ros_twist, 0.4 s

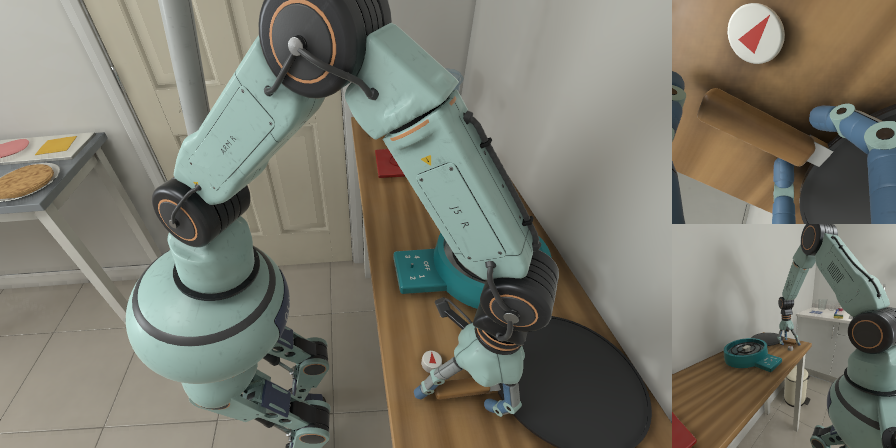R 394 -244 19, -4 -1 -100, 100 5 -4, 85, tips 0 -88 145, 28 16 147, -28 16 147. Base. Camera 207 -500 625, -2 74 -67, 100 -4 -8

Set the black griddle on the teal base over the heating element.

twist: {linear: {x: 0.000, y: 0.000, z: 0.000}, angular: {x: 0.00, y: 0.00, z: 0.00}}
gripper: {position: 0.069}
thumb: {thumb_x: 0.000, thumb_y: 0.000, thumb_z: 0.000}
index: {index_x: -0.031, index_y: -0.017, index_z: 0.004}
middle: {middle_x: 0.029, middle_y: -0.016, middle_z: 0.006}
cmd_vel: {linear: {x: 0.000, y: 0.000}, angular: {z: 0.000}}
